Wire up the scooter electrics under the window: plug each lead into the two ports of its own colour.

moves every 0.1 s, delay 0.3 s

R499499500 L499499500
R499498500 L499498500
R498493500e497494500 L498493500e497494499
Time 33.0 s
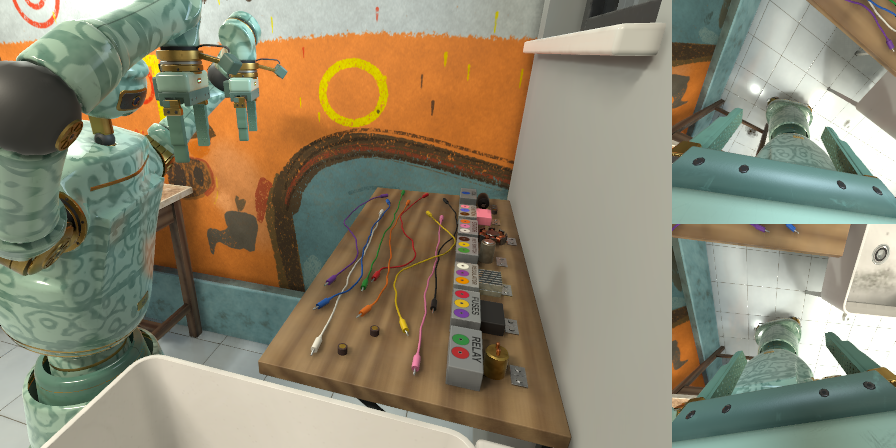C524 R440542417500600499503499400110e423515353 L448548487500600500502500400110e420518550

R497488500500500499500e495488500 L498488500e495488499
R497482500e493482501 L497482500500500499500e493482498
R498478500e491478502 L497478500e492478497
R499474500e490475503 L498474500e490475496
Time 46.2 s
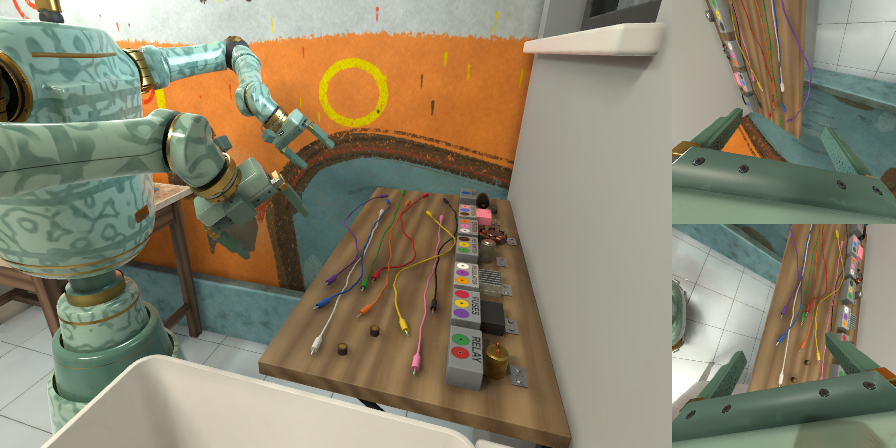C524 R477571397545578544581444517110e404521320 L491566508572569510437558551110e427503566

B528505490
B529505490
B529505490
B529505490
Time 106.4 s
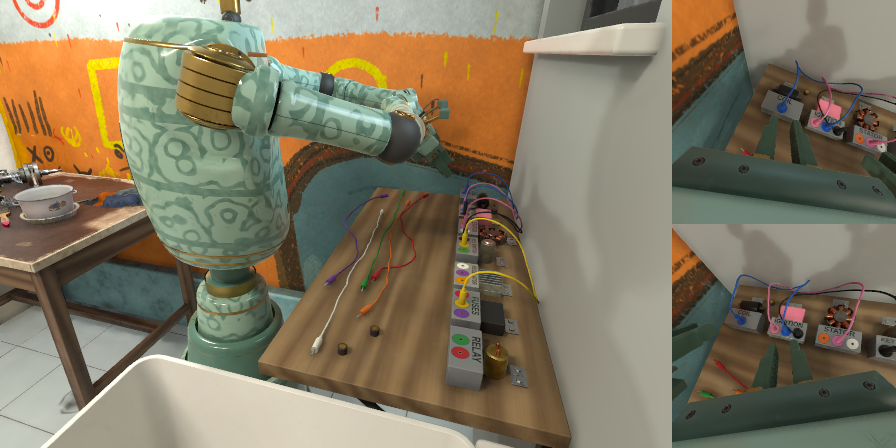C524 R575576504566575510515500401017e528537427 L585576535566574490486500401018e491528583

B499500499
B494500489
B484501472
B473502455
B468503446
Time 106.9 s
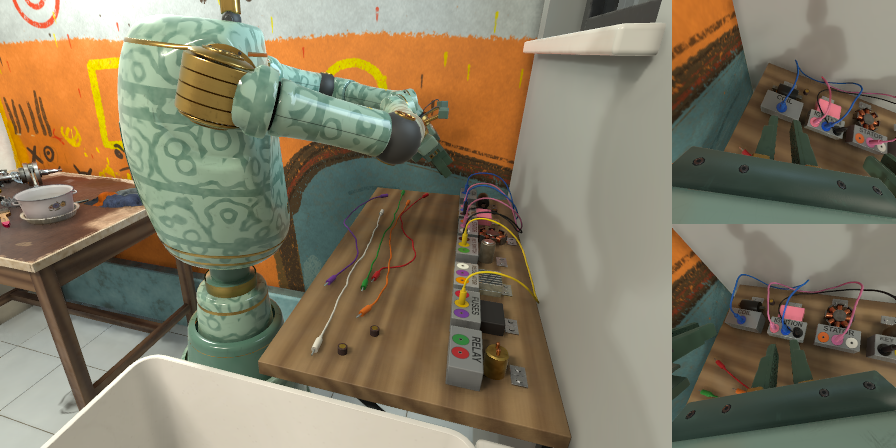C524 R574576504566575510514500401017e528537426 L585576535566574490486500401018e491528583

B468503447
B473503455
B483502472
hold
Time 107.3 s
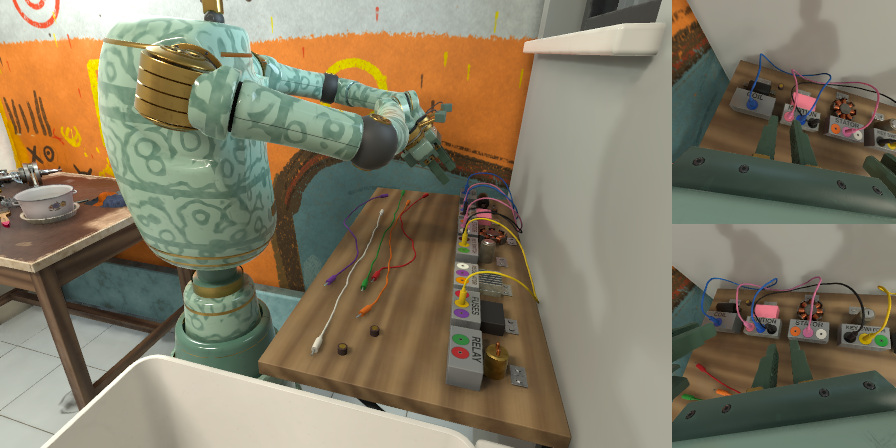C524 R568576487567575502503500400017e513537416 L583576516564574483474500403018e495528575

hold
hold
hold
hold
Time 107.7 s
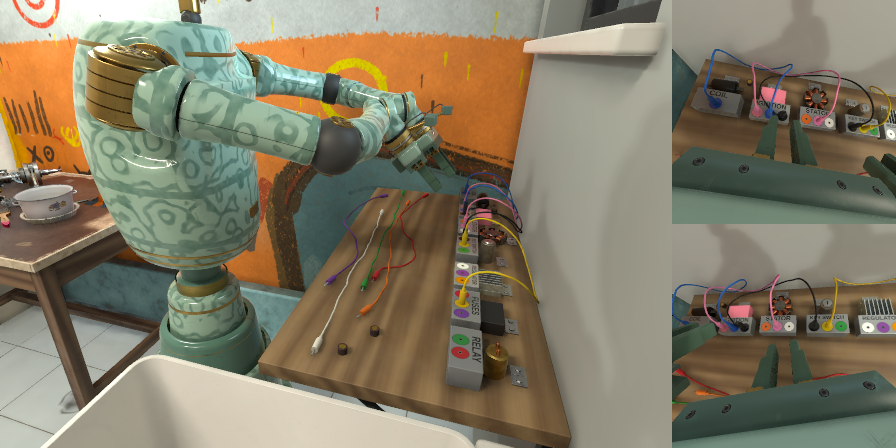C524 R562576474567574496494500400017e501537409 L579576503563574477466500406018e497528570

hold
hold
R494503491500500501504 L496503503501501501504
R488505481499498503500 L492505506503502502500
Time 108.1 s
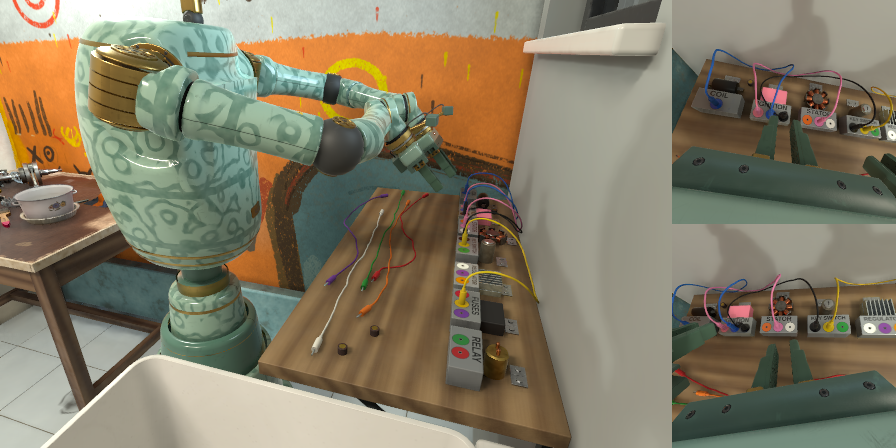C524 R562576475566575496494500400017e501537409 L580576503563574477466500406018e497528570

R482509470496495509500 L488509510509507504500
R477511464493493515500 L485511512516513507500
R477511463492491520500 L485511513521516510500
R478509466491489523500 L487509513523517512500
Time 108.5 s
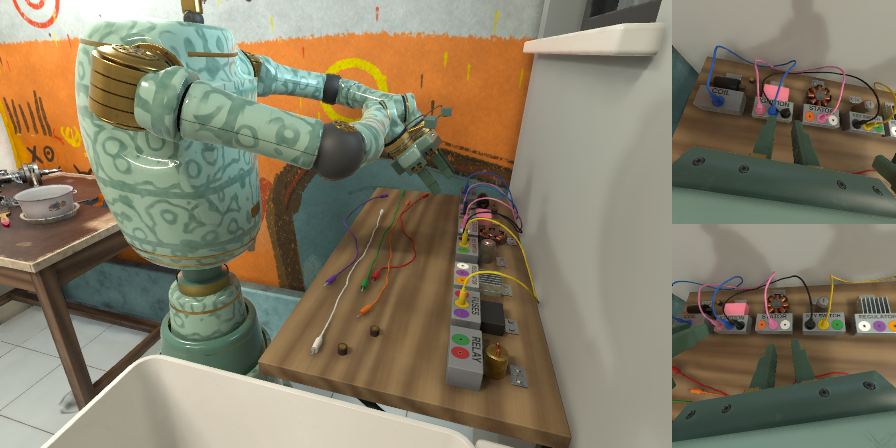C524 R560577471565576496495500400021e501538404 L578577505561576478465501406022e496528571

R480508468490489523500 L488509512524518512500
R480508468490489524500 L488508511524519512500
R480509468490489524500 L489508511524518512500
R480508468490489524500 L489508511524518512500
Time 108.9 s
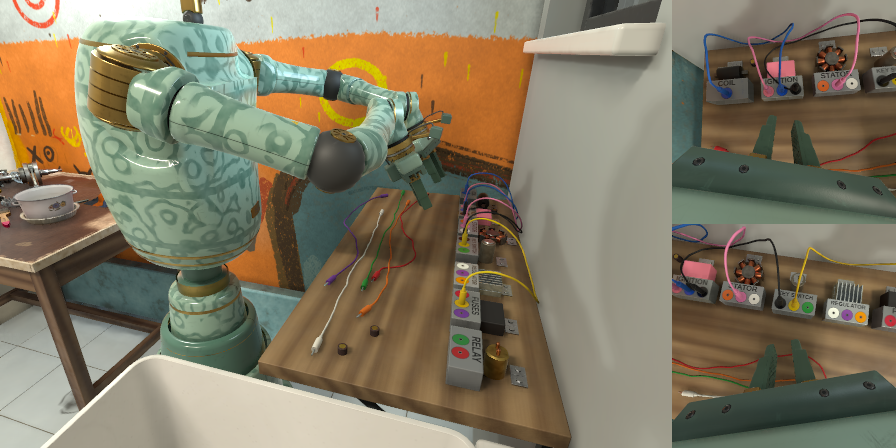C524 R551582456544590494510489401021e501538392 L572582510547588489444520420022e498524569

R481508468490489524500 L489508511524518512500
R481508468490489524500 L489508510524518512500
R481508469490489523500 L489509510524517511500
R481508469490489523500 L489509510524518511500
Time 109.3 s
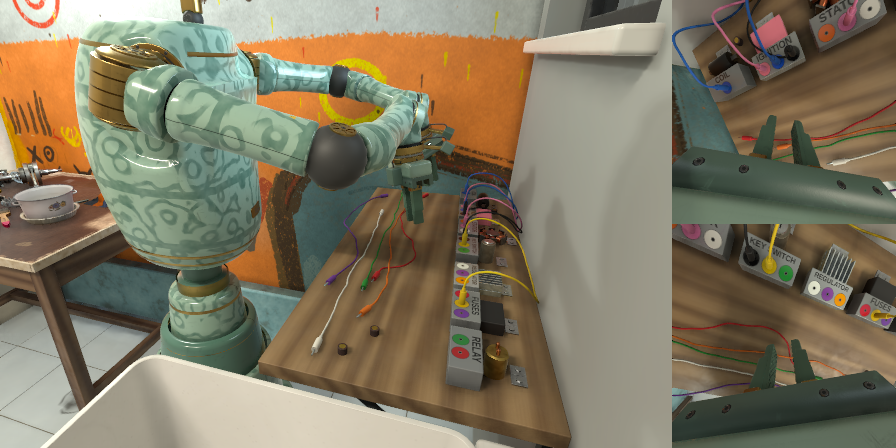C524 R543586442514598485531481407021e501535387 L567586515530595511420531448022e503521563

R482508469490489524500 L490509509524518512500
R482509469490488524500 L490509508524518512500
R482510470491489523500e504492510 L490510508523518511500
R482512469491489522500e504490511 L489511508523518511500
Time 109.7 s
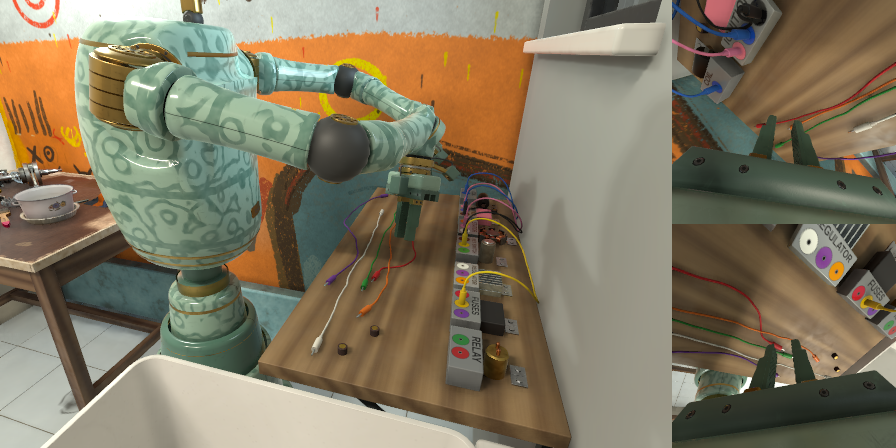C524 R535590429484594470552482416021e502532386 L563590520521590537406529483022e508521554

R480515466491490520500e502494507 L489514509521515510500
R478518463492491518500e500499500 L488517510517512508500
R482515469495495511500e498503491 L489514508510507504500
R487510478 L491510505504503502500
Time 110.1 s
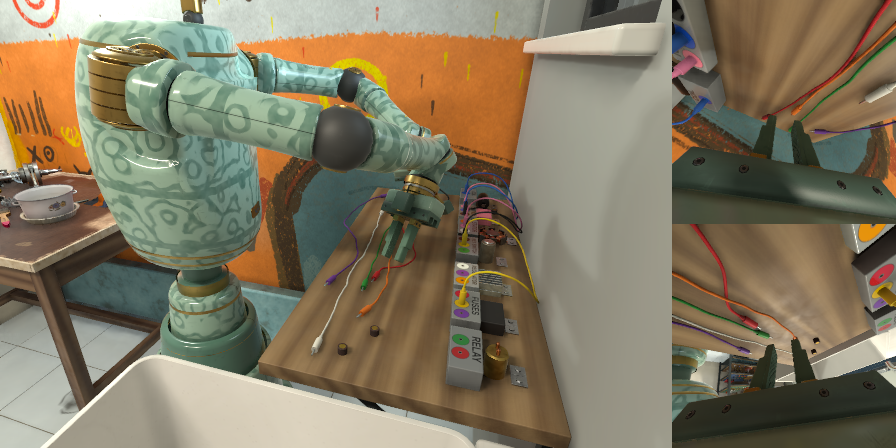C524 R527594415460579453570492429021e503529390 L559594523520577561402511518022e512524545

R492505489 L495505503
R497502497500500500500
hold
hold
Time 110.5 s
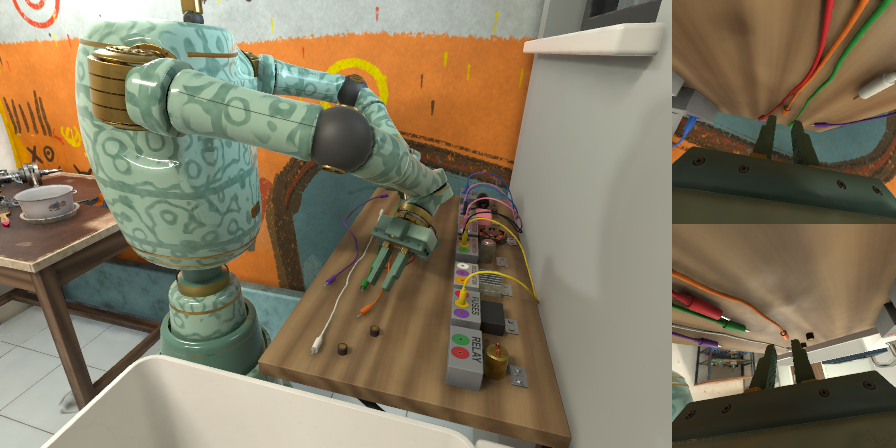C524 R520601402452567443576500435021e502530387 L555601527522567571405499531022e512528543

hold
hold
L500498500
hold
hold
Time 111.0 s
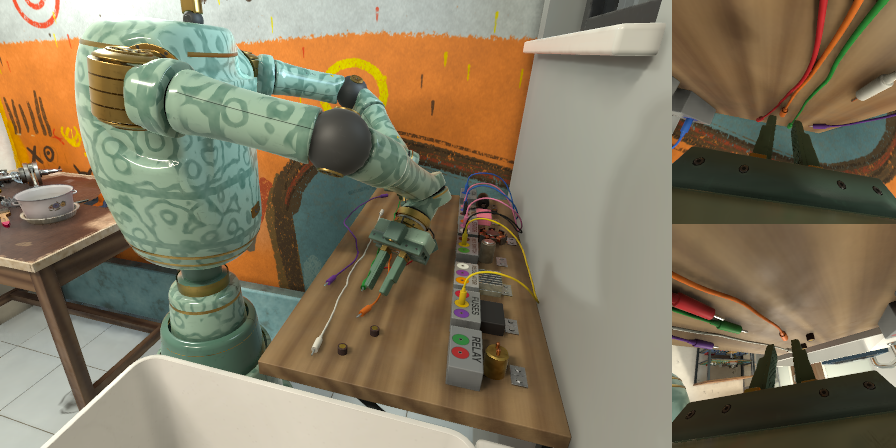C524 R519601401452567443576500435021e502530386 L554601527522567571405499530022e512528543

hold
R496500496500499500500 L501501505500500500496
R493501492500498500500 L502502510500501499500
R490504488500497500500 L503504515
R488506486500497500500 L504506517499501500500
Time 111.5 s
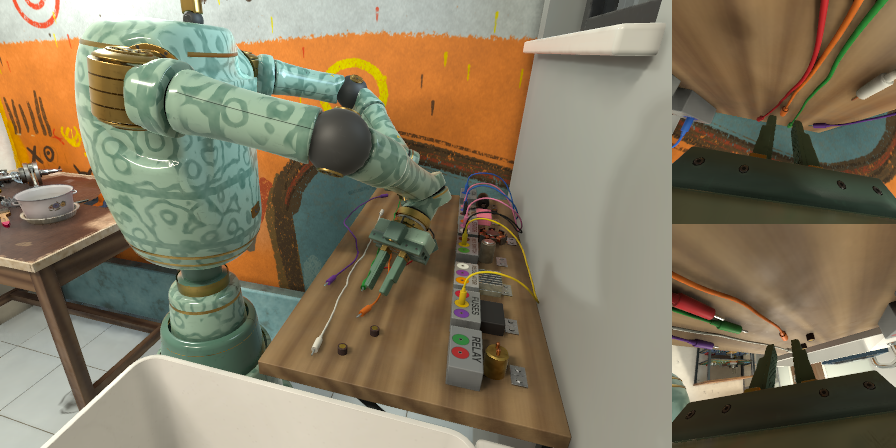C524 R519601402452567443576500435021e502530386 L554601527522567571405499530022e512528543

R491509490499498500500 L503509513
R496511495 L500511506500501500500
R499510499 L497508502
R499507500 L494504502
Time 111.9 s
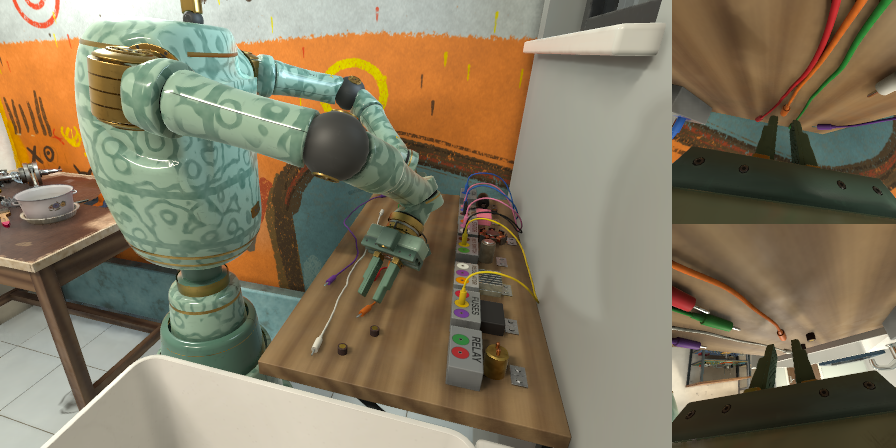C524 R515603397454567442579500438021e501531380 L556603533523567570405500531018e510529547

R499504500 L492501503
R499502500 L492500503
R500501500 L495501501
L498503500
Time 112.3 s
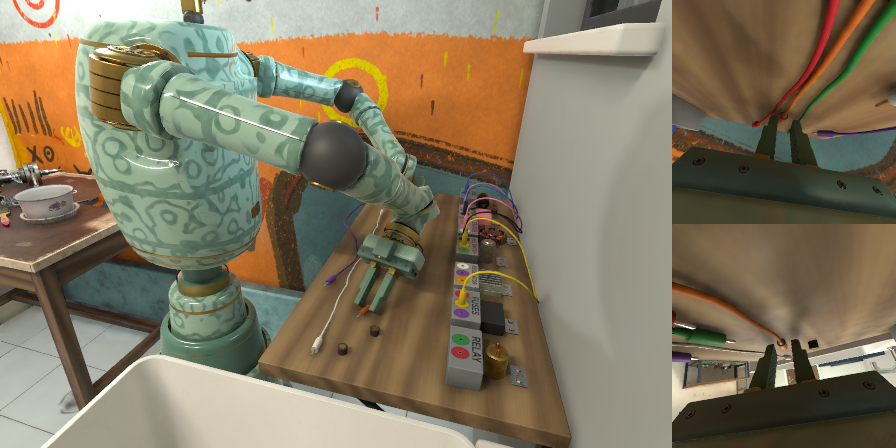C524 R514607396454566441579500439021e500534380 L555606535524567570405500532018e509531548

L500504500
L500503500
L500503500
hold
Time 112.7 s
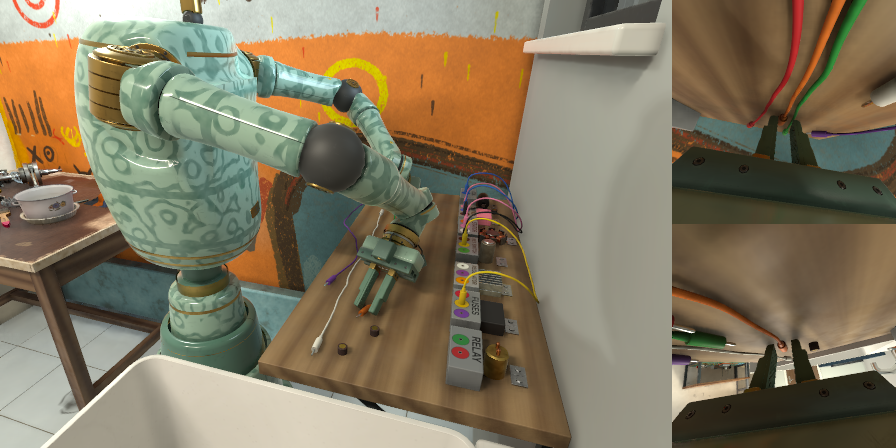C524 R514608396454566441579500439022e500534380 L553607535524567570405500532018e509531549

hold
R500501500500500500478 L500503500499500500481
hold
hold
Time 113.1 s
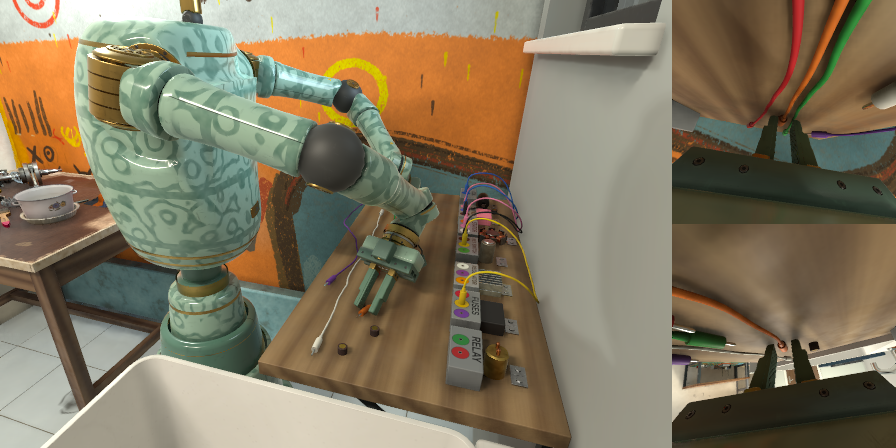C524 R514608396454566441579500439022e500534380 L553607535524567570405500532018e509531549

hold
hold
hold
R500495500 L501497500e501494500
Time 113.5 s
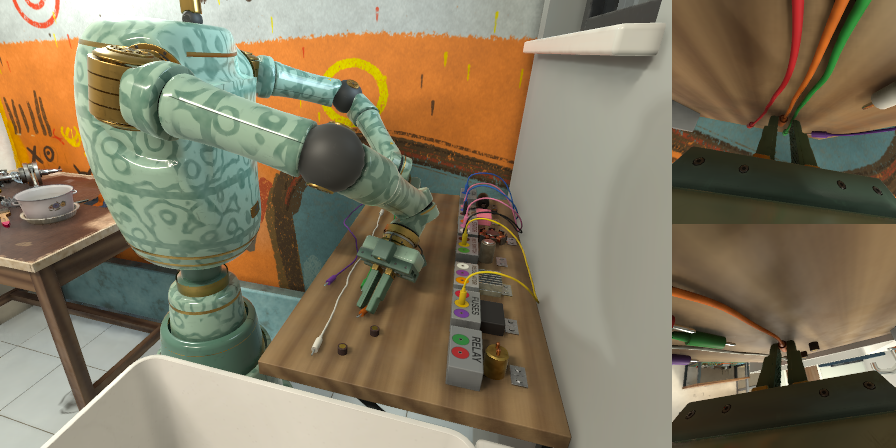C524 R514608396454566441579500439010e500534380 L553607535524567570405500532010e509531549

R500484501 L501486500
R503469501502501497500 L503471498496497498500
R506455500504504492500 L505455494492493496500
R512451498506508486500e495461471 L510450490486489494500
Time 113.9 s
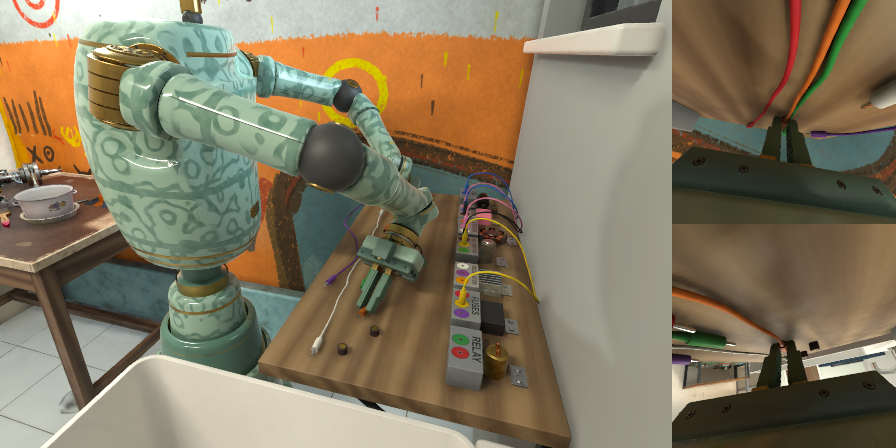C524 R514607396454566441579500439010e500534380 L553607535524567570405500532009e509530549

R518455497508511481500e490468468 L517455487480485492500
R523462496509513478500 L523463484477483490500
R528466495509514477500 L526466482476482489500
R530471494510513476500 L528470481475482489500
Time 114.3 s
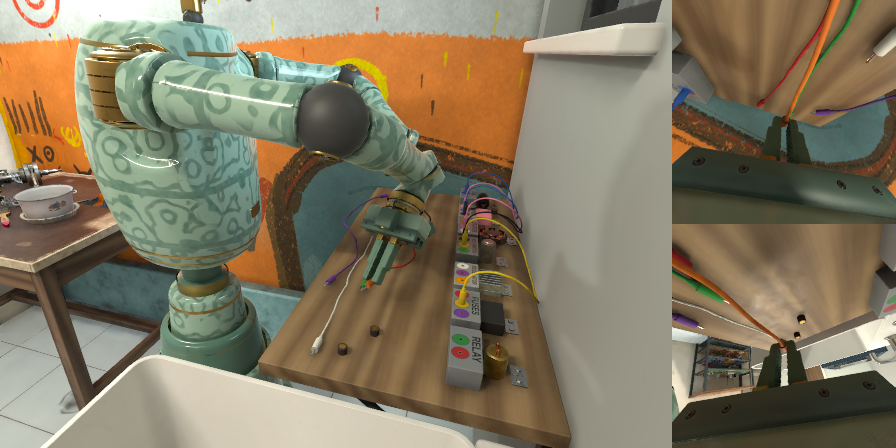C524 R517590396460575447575494434010e500519372 L556590533522574563403509523009e509519554

R532474495510512476500 L530474480476482489500
R534477495510513476500 L533477479476482489500
R534481494509513477500 L533481478476483489500
R534485494509513476500 L533485478475483488500
